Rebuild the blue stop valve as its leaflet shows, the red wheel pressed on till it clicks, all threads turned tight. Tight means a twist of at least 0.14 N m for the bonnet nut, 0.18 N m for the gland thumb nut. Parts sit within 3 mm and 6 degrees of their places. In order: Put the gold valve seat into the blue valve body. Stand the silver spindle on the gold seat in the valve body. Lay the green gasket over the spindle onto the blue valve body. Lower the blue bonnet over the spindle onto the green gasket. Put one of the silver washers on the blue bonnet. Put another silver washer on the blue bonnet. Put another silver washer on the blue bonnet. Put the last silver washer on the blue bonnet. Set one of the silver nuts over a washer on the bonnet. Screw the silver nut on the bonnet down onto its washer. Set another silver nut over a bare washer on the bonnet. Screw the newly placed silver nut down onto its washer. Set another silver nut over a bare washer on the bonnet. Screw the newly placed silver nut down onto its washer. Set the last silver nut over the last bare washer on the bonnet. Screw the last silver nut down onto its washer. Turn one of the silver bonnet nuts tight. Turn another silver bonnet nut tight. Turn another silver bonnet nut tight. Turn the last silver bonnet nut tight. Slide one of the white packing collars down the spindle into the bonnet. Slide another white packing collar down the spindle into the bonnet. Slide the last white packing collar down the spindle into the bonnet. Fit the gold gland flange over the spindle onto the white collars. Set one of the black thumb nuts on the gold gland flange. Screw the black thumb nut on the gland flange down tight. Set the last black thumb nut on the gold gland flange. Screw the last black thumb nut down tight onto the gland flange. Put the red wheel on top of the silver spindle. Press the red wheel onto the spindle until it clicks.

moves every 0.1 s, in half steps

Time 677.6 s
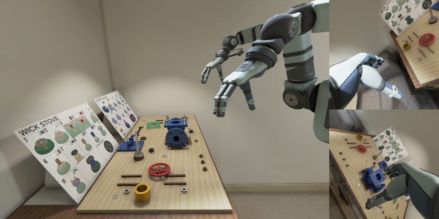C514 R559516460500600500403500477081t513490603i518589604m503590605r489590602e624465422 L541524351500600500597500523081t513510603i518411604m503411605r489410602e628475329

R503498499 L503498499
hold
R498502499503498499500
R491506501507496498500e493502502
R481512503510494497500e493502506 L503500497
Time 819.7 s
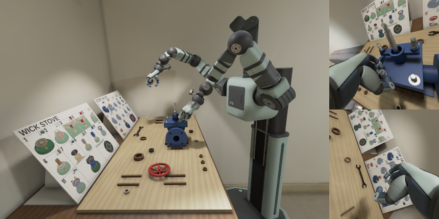C514 R478526530500600500408500460016t514520591i514559592m505537562r492534555e558487572 L519566462477594526575500566013t514478590i514442592m506463561r492466555e575477426

L497504464m499500502
L529504454
L542498476
L536496506
L505498536
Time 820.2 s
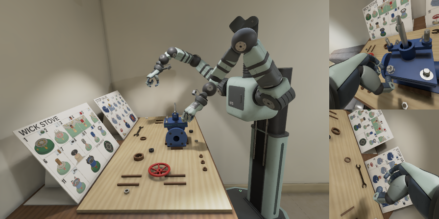C514 R478526530500600500408500460016t514520591i514559592m505537562r492534555e558487572 L524566457477594526576500565012t514478591i514443591m505463563r492466555e578476422

L473500545
L468500531
L481500503i501505499
L498504484
L510504474
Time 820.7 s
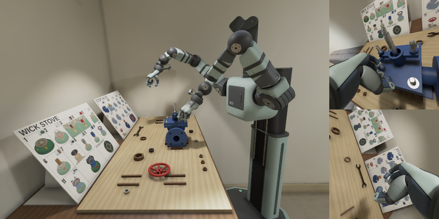C514 R477527531500600500408500460016t514520591i514559592m505537562r492534555e558487572 L519566462477594526576500565012t514478590i514444592m505464561r492466555e576477426

L513504479i500499500
L506500490
hold
hold
Li500501500
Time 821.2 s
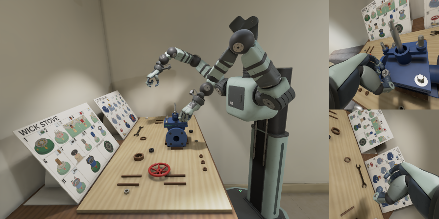C514 R478526530500600500408500460016t514520591i514559592m505537562r492534555e558487572 L520566459478594526576500565012t514478590i514443592m505463563r492466555e577477424

hold
L503490497
L503474499e510496487
L503458499
L503450499
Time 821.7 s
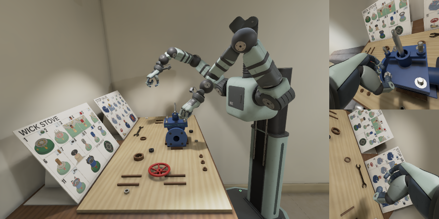C514 R477527530500600500408500460016t514520591i514559592m505537562r492534555e558487572 L520561459478594526576500565012t514478590i515443592m505463563r492466555e579475422

L503446499
L503444499
L501448498
L501458498
L503474499
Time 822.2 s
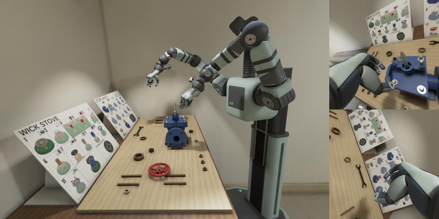C514 R478526530500600500408500460016t514520591i514559592m505537562r492534555e558487572 L520548459478594526576500565012t514478590i515443592m505463563r492466555e587471419

L503488499
hold
hold
B500503497
B500511487
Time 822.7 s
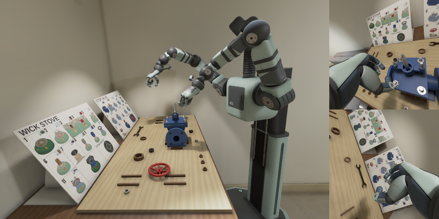C514 R478527531500600500408500461016t514520591i514559592m505537562r492534555e558487572 L520546459478594526576500565012t514478590i515443592m505463563r492466555e588470419

B501523472
B502535458
L504498489 B502545447
B503553439
B504558432
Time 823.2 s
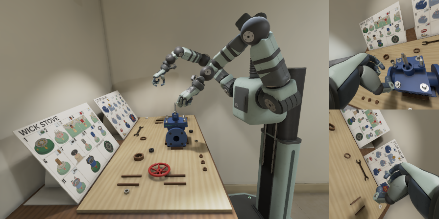C514 R490526534500600500403500476016t514520591i514559592m505537562r492534555e576487562 L520546457482594529586500552012t514478590i515443592m505463563r492466555e579470406

B504560428
B504560428
B504557431
B504553437
B503546446
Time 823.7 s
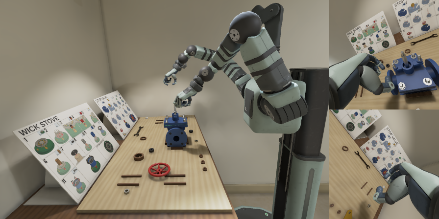C514 R509526537500600500400500503016t514520591i514559592m505537562r492534555e599487542 L518546455491594533596500527012t514478590i515443592m505463563r492466555e562470390

B502536457
B501525470
B500513484
hold
hold
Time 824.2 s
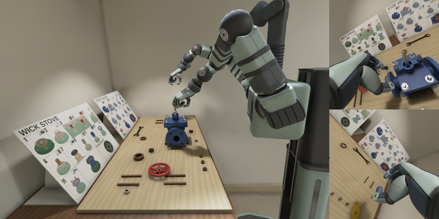C514 R516526537500600501401500513016t514520591i514559592m505537562r492534555e607487532 L516546454494594534598500518012t514478590i515443592m505463563r492466555e554470385

hold
hold
hold
hold
hold
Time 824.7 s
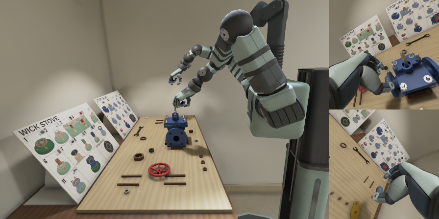C514 R516526537500600500401500512016t514520591i514559592m505537562r492534555e607487533 L517546454494594534598500518012t514478590i515443592m505463563r492466555e555470385

hold
hold
hold
L494504487t500503500i499497500
L485510473498500499500
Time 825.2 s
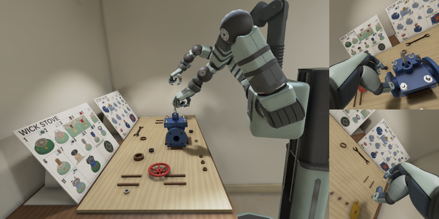C514 R516526538500600500401500512016t514520591i514559592m505537562r492534555e607487533 L516547454494594534598500518013t514478590i514443592m505463563r492466555e554471385

L471520454494502500500
L458528438492502499500
L446538418490502498500
L438544407490504498500
L434548401488504497500
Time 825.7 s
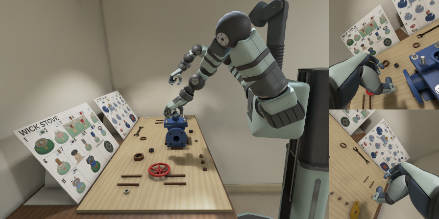C514 R516526538500600500401500512016t514520591i514559592m505537562r492534555e607487533 L504555436496596526599500516016t514480590i514440592m505463563r492466555e547475372

L433548398487502499500e463544431
L434548401487502499500
L433546402487504499500
L433546402487504499500
L434546401487504499500
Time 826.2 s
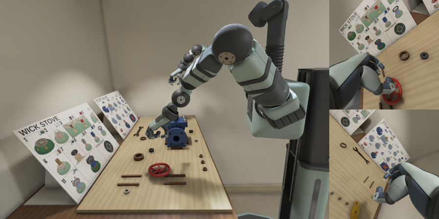C514 R516526537500600500401500512016t514520591i514559592m505537562r492534555e607487533 L484569408498599515599500513016t514480590i514440592m505463563r492466555e539487354

L434548401487504499500
L433548402487502499500
L433546404487502499500e484548465
L436544408489504500500e485546473
L447542421492504499500e486536486
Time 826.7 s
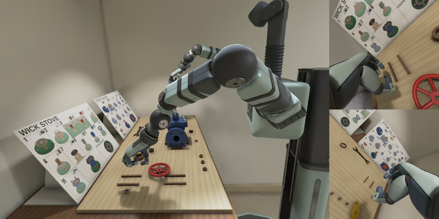C514 R516526537500600500401500512016t514520591i514559592m505537562r492534555e607487533 L466582381500600504600500510016t514481590i514440592m505463563r492466555e536500342

L459538441494502500500e484530496
L474534464496500500500
L484528481
L492514493
hold
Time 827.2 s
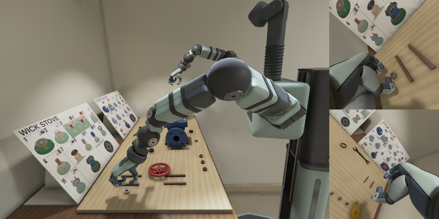C514 R516526537500600500401500512016t514520591i514559592m505537562r492534555e607487533 L458591371500600500600500509016t514481590i514440592m505463563r492466555e533505342

hold
L504498501
hold
hold
L504498501
L505498504
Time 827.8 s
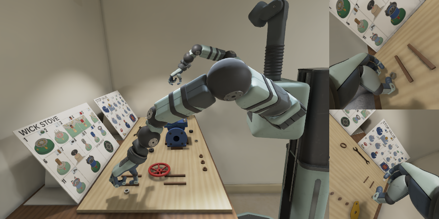C514 R516526537500600500401500512016t514520591i514559592m505537562r492534555e607487533 L458591371500600500600500509016t514481590i514440592m505463563r492466555e533505342

hold
hold
hold
L503510497
L501522496
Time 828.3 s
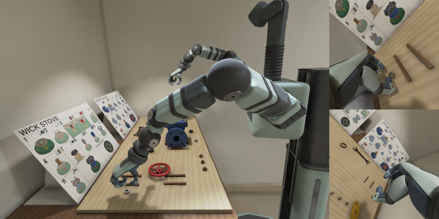C514 R516526537500600500401500512016t514520591i514559592m505537562r492534555e607487533 L459593371500600500600500509016t514481590i514440592m505463563r492466555e533505342

L501524496
L501522496
L503518499
L503512499
L503506499
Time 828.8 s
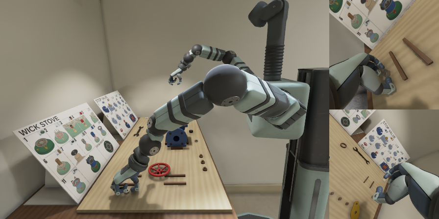C514 R516526537500600500401500512016t514520591i514559592m505537562r492534555e607487533 L459598371500600500600500509016t514481590i514440592m505463563r492466555e531508342

hold
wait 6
Lt500497500i500504500
Lt501495500i501505500
Li501505500
Li501505500
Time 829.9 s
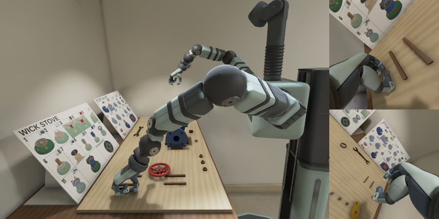C514 R516526537500600500401500512016t514520591i514559592m505537562r492534555e607487533 L459598371500600500600500509010t515476590i515445592m505463563r492466555e531508342

Li500505500
Lt500499500i500505500
Lt500498500i501506500
Lt499500499i500502498m500500499
Lt500497498i501503497m500500497r500500498
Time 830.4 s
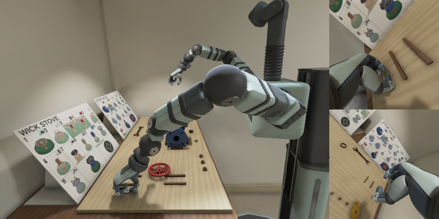C514 R516526537500600500401500512016t514520591i514559592m505537562r492534555e607487533 L459598371500600500600500509007t514476591i515449592m505463562r492466555e531508342

Lt500496498i500503497
Lt501495498i501504498m500500497r500500497
Lm500500497
Li501505498r500500498
Lm500500497r500500498
Lr500500498
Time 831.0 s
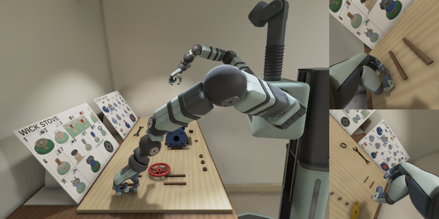C514 R516526537500600500401500512016t514520591i514559592m505537562r492534555e607487533 L459598371500600500600500509006t515475590i515449591m505463557r492466551e531508342

L503488499
L503474499m500500498r500500498
L504462501
L506452507500504500500
L512452529500512500500m500499498r500499499
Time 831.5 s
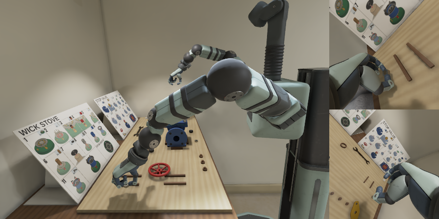C514 R516526537500600500401500512016t514520591i514559592m505537562r492534555e607487533 L459591372500600500600500508006t515475590i515449591m505463554r492466549e534505341

L526458560500524500500
L537460586500534500500e506478511
L543458599500540500500r500499499e504478517
L545458604500542500500e501474524
L544458606500542500500
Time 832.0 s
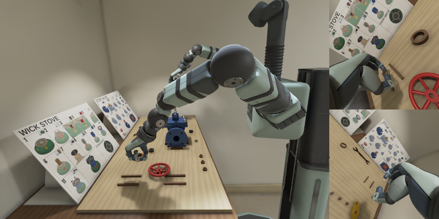C514 R516526537500600500401500512016t514520591i514559592m505537562r492534555e607487533 L468579394500600500597500477006t515475590i515449591m505462553r492464547e536498345

L544456606500544500500
L544456606500544500500
L546456606501544498500
L547458605501542498500
L545458604502542501500
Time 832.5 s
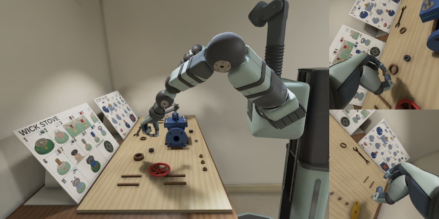C514 R516526537500600500401500512016t514520591i514559592m505537562r492534555e607487533 L480568424500600499580499440006t515475590i515449591m505462553r492464547e536490356

L545456604502544501500
L543456603500542500500e493490555
L541458602501542498500
L537470590503536499500
L531484573502528501500
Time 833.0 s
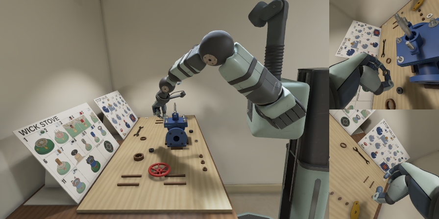C514 R516526537500600500401500512016t514520591i514559592m505537562r492534555e607487533 L491557452500600500550500414006t515475590i515449592m505462553r492464547e535486371

L522502552500516500500
L513516531
L507518514502502501500
hold
hold
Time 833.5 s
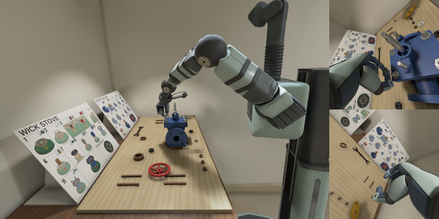C514 R516526538500600500401500512016t514520591i514559592m505537562r492534555e607487533 L495560461500600500543500410006t515475590i515449592m505462553r492464547e534487378

hold
L501498498
L503500497
L508502497502500501500
L510502496
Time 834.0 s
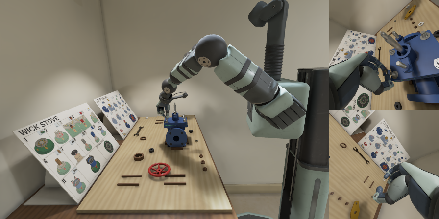C514 R516526538500600500401500512016t514520591i514559592m505537562r492534555e607487533 L495560460499600501543501410006t515475590i515449592m505462553r492464547e534487377

L510502496502500501500
L508502497
L503504497
L501508498
L501510498
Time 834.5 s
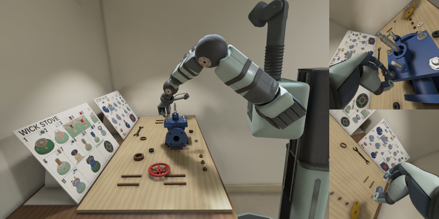C514 R516526537500600500401500512016t514520591i514559592m505537562r492534555e607487533 L496562460499600501543502410006t515475590i515449592m505462553r492464547e533487376

L501512498
L503514497
L503512497
hold
hold
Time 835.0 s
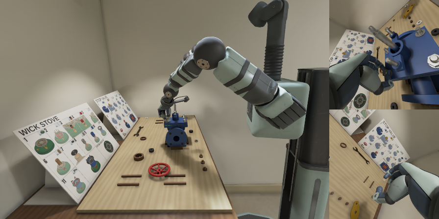C514 R516526537500600500401500512016t514520591i514559592m505537562r492534555e607487533 L496565460499600501543501410006t515474590i515449592m505462553r492464547e532489377

hold
hold
hold
L502498494
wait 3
Lt500498500i500503499
Lt500501500i500501500
L500500496i500499500
L500500496
L500498496498498499500t500501500i500499500
Lt500502500i500499500
Lt500503500i500497499
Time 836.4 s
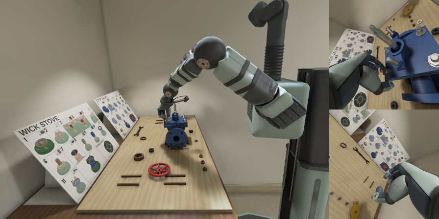C514 R516526537500600500401500512016t514520591i514559592m505537562r492534555e607487533 L496565460500600500544500410009t515476590i515446592m505462553r492464547e533488377

Lt500501500
L501500496500500500500m500500501r500500501
Li500498500m500501504r500501504
L501498498t499500500m500500505r500502505
Li499500500m500500505r500502505
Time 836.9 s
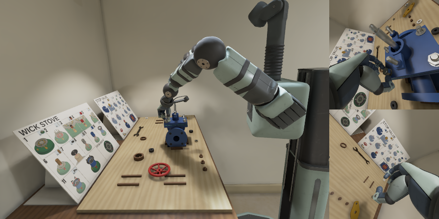C514 R516526537500600500401500512016t514520591i514559592m505537562r492534555e607487533 L496565460500600500544500410012t515477590i515443591m505463556r492466551e533488377

L496498494t499501501m500500505r500501504
L484498485m500501504r500500503
L485498479m500501503
L498498478
L520498488m500500501
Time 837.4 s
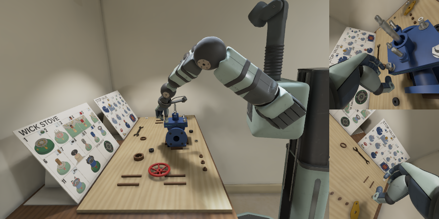C514 R516526537500600500401500512016t514520591i514559592m505537562r492534555e607487533 L493564456500600500544500410012t514478591i514443591m505464562r492466555e532489375

L544500509
L541500527
L525500540i501504499
L489498523i501505499
L457498494
